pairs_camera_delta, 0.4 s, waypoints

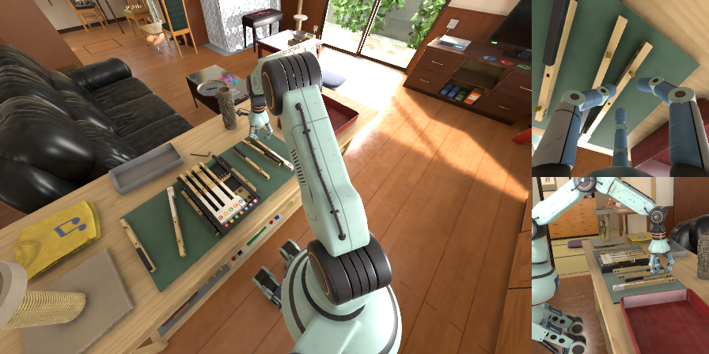R -35 -200 869, -1 56 83, 70 -58 41, 39, tips 0 -15 146, 30 17 147, -29 17 147. Base. Camera 673, 0 -57 -82

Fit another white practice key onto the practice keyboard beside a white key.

position x=+8 y=+11 z=+14 rotation rx=+0.2 ry=+0.7 rz=+0.0 grip=+1 thumb thumb_x=+0 thumb_y=+0 thumb_z=+0 index index_x=+0 index_y=+0 index_z=+0 middle middle_x=+0 middle_y=+0 middle_z=+0 | base forward=+0 left=+0 turn_left=+0.0
